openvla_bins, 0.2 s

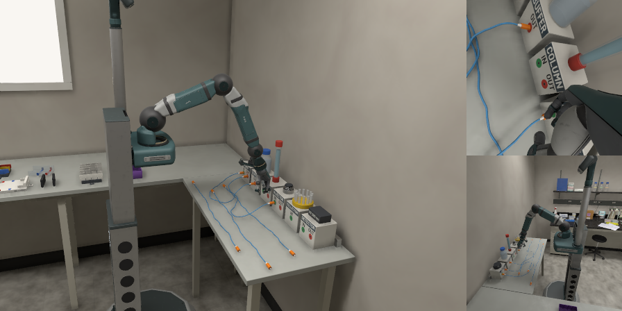R 144 194 1832, -11 99 -9, 64 14 76, 16, tips 18 25 106, 17 68 108, 6 43 74. Camera 897, 4 -94 -34

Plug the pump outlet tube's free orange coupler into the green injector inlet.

122 123 122 145 178 148 41 128 128 128 128 128 128 128 128 128
